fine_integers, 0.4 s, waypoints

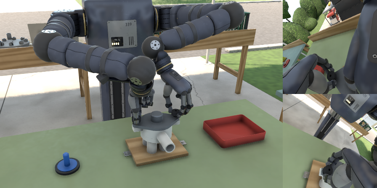R 511 -50 136, 0 0 -100, -96 27 0, 22, tips 15 28 124, 24 65 125, 6 64 125, -10 43 56, -22 42 51. L 507 86 136, 0 0 -100, -78 -62 0, 21, tips 15 -28 124, 24 -64 125, 7 -64 125, -10 -43 56, -22 -42 51. Base. Camera 1221 -242 558, -87 26 -42, 28 96 0
51093,-4985,13580,18952,-25045,-18,2181,1520,2770,12404,2360,6458,12511,580,6445,12493,-1001,4329,5578,-2200,4214,5059,50713,8650,13572,28276,-13643,-36,2093,1490,-2808,12400,2409,-6360,12538,653,-6442,12513,-975,-4288,5551,-2173,-4157,5065,0,0,0

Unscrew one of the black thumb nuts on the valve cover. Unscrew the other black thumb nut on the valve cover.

51106,-4985,13563,13775,-28253,106,2881,1542,2332,12411,2381,6846,12525,582,6892,12486,-1023,4286,5543,-2136,4132,5126,50749,8644,13583,25163,-18793,-48,2862,1396,-2377,12377,2451,-6809,12523,670,-6937,12506,-991,-4272,5565,-2119,-4118,5092,-17,0,0
